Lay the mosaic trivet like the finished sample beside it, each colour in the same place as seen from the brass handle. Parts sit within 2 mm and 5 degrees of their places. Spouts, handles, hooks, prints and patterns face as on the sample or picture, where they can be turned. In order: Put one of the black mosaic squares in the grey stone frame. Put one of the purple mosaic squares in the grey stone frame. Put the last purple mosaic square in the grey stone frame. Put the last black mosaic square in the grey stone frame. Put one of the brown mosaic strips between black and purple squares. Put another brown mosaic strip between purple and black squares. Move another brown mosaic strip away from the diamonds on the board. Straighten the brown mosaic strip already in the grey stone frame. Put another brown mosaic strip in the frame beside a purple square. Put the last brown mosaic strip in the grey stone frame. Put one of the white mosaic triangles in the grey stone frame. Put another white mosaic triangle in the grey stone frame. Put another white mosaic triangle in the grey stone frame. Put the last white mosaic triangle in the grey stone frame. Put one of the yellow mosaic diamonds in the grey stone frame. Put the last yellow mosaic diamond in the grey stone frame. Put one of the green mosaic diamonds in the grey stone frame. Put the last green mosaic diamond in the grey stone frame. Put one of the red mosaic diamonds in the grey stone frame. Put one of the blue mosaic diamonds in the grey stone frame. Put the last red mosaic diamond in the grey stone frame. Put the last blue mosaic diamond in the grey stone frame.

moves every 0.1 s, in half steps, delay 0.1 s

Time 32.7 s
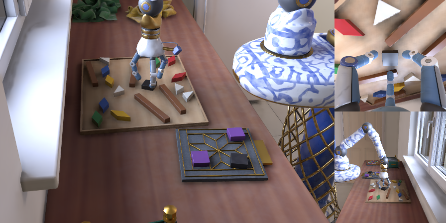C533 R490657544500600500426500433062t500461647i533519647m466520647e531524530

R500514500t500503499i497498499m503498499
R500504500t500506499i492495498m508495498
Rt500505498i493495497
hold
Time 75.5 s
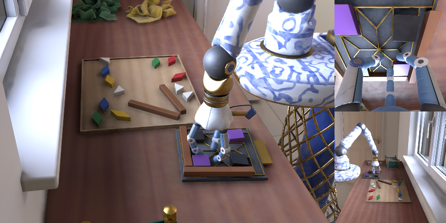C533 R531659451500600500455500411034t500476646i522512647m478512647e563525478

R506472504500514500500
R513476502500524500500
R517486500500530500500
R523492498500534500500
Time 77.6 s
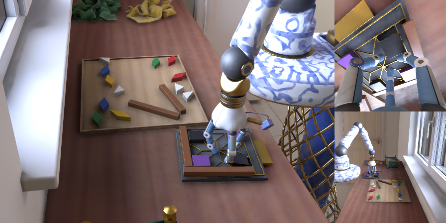C533 R541659451500600500417500444034t500476646i522512647m478513647e572524474

R511498500
R511500500
R511500500
R507500502
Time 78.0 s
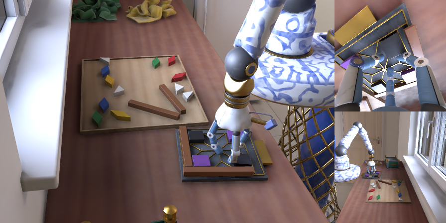C533 R543659451500600500417500445034t500476646i522512647m478513647e573524474

R504500501
hold
R500498500
R496496501
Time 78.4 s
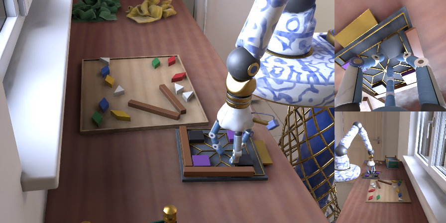C533 R544659451500600500417500445034t500476646i522513647m478513647e574524474

R494492500i500500499
R496480499500496500500
R497470497500490500500
R495476493500482500500
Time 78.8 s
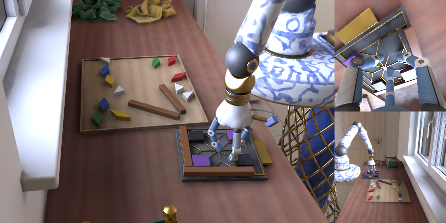C533 R543657451500600500417500444034t500476646i522512646m478513647e574522475

R492488488500474500500
R490496482502468499500
R490498478500464500500
R490500478500464500500
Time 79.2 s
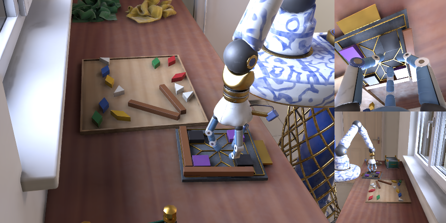C533 R541654448500600500431500428034t500476646i522512646m478513647e574521477

R488500479500464500500
R488498477500464500500
R489498476498462501500
R488500477498462501500
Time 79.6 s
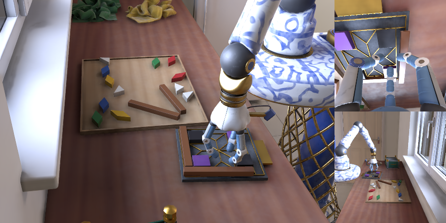C533 R539653443500600500453500412034t500476646i522512646m478513647e571523476

R488500477500464500500
R488500477501464502500
R488498477501464502500
R488498479500464500500
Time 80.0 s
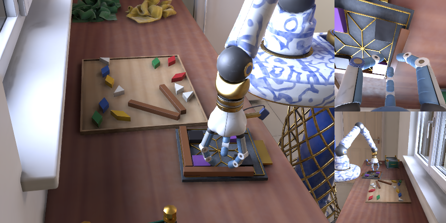C533 R537654438500600500478500402034t500476646i522512646m478513647e568525475

R491500480498468501500e492510496
R492500484498476501500e496508495
R495498487500482500500
R495498493500490500500
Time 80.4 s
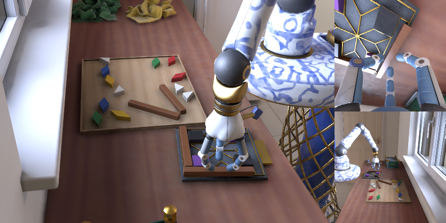C533 R535654434500600500499500400034t500476646i522512646m478513647e567527474

R497500497500494500500
hold
hold
R503510501t500497500i502501500m497501500
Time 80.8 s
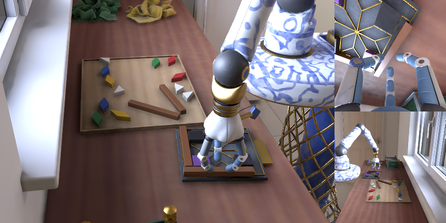C533 R534654433500600500503500400034t500476646i522512646m478513647e566528474

R503520501500498500500
R502524499m498501500
R499520498
R500512500
